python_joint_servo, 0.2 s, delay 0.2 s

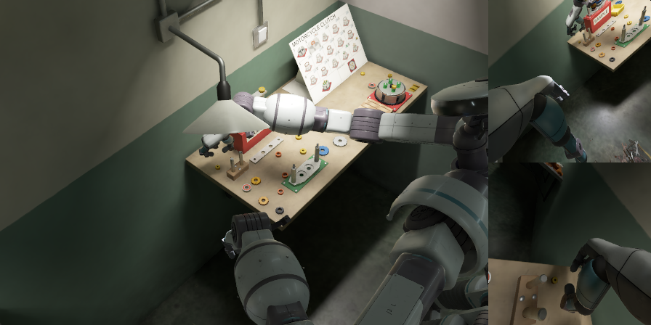R joints 83 3 -48 54 46 -63 -27, 939 106 79, 15 -15 -98, 53 85 -4, 17, tips 24 32 133, 26 84 135, 9 55 92. L joints 69 105 -53 134 84 -58 26, 443 450 234, -25 5 -97, -95 17 25, 119, tips 22 14 152, 30 -130 154, 6 -130 154. Torso joints 477. Base. Camera -94 939 1428, 50 -47 -73, -73 -68 -6
right.servo_j([1.453, 0.047, -0.839, 0.940, 0.803, -1.098, -0.477])
right.gripper.move(0.017)
right.move_thumb(0.024, 0.032, 0.133)
right.move_index(0.026, 0.084, 0.135)
right.move_middle(0.009, 0.055, 0.092)
left.servo_j([1.208, 1.837, -0.924, 2.342, 1.460, -1.010, 0.447])
left.gripper.move(0.119)
left.move_thumb(0.022, 0.014, 0.152)
left.move_index(0.030, -0.130, 0.154)
left.move_middle(0.006, -0.130, 0.154)
torso.move(0.477)
base.move(0.000, 0.000, 0.000)

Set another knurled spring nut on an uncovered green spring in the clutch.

right.servo_j([1.460, 0.020, -0.840, 0.895, 0.795, -1.066, -0.485])
right.move_index(0.025, 0.084, 0.135)
left.servo_j([1.208, 1.838, -0.926, 2.341, 1.462, -1.006, 0.445])
